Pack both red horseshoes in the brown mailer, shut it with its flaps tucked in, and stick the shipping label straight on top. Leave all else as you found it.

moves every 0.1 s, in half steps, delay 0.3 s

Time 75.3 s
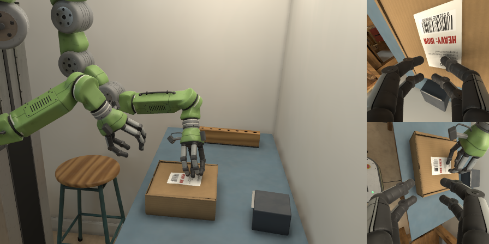C520 R464612499553582521584450480045t518469647i518530647m482530647r482470647e363589461 L514638505508582444540549577027t519528650i518485647m482485647r482515647e434588560

R492500498
L496500501
hold
hold
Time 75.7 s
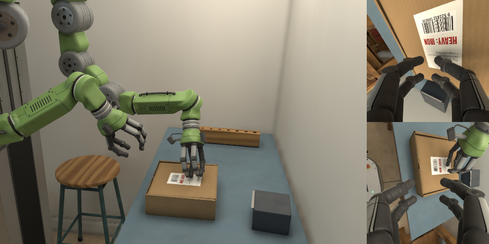C520 R463612498553582521584450480045t518469647i518530647m482530647r482470647e362589460 L513639505507582443540549577015t519516647i518485647m482485647r482515647e434588560

hold
Re498488500 L502508498e504488499
L504518499e507488497
L502520500e504496499
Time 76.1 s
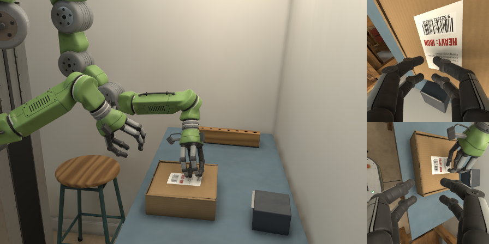C520 R463613498553582521584450480045t518469647i518530647m482530647r482470647e362589460 L513639505507582443540550577015t519516647i518485647m482485647r482515647e434588560

L494516501e496506501
L467512504e468512506
L437510510t500504502e440520513
L420510513t500506502
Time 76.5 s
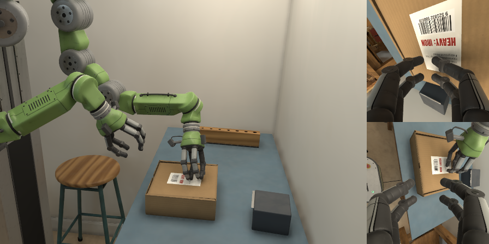C520 R463613498553582521584450480045t518469647i518530647m482530647r482470647e361587460 L514641505508582443541550577011t519512645i518485647m482485647r482515647e435587560

L421508517t500507503
L449508533t500509503
L487506544
L529506530t501511504
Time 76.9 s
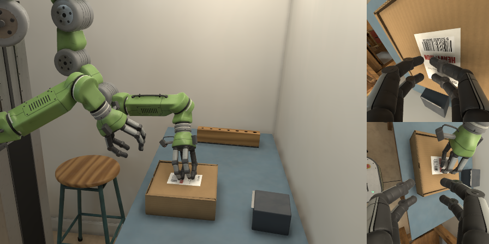C520 R463613498553582521584450480045t518469647i518530647m482530647r482470647e361587460 L501642507508582443541549577009t518510645i518485647m482485647r482515647e421590563

L558504505t501512504
L571504492t501513505
L573504490t500514505
L571504490t500515505
